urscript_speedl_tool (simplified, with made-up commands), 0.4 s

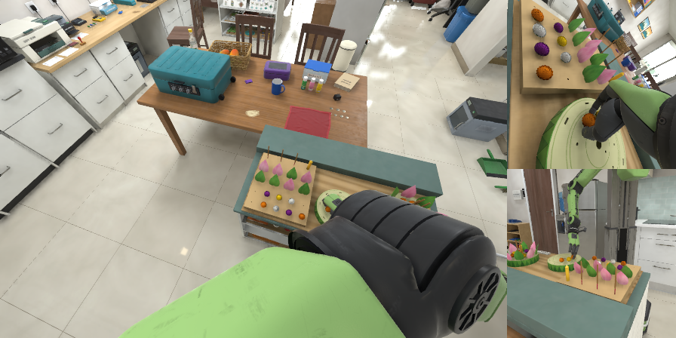R 350 826 299, 20 98 10, -43 0 90, 18, tips 15 24 124, 15 68 126, 7 45 62, -10 43 56. Base. Head -28 58. Camera 896, 0 85 53, 100 0 0

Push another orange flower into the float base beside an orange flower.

speedl(in_tool([-0.006, 0.005, -0.073, 0.06, 0.03, -0.07]), a=5)
rq_move(194)
set_thumb([0.000, -0.004, 0.000])
set_index([0.000, 0.007, 0.000])
set_middle([0.000, -0.003, 0.016])
set_ring([0.000, -0.006, 0.015])
set_base([0.000, 0.000, 0.000])
set_head([0.00, 0.00])
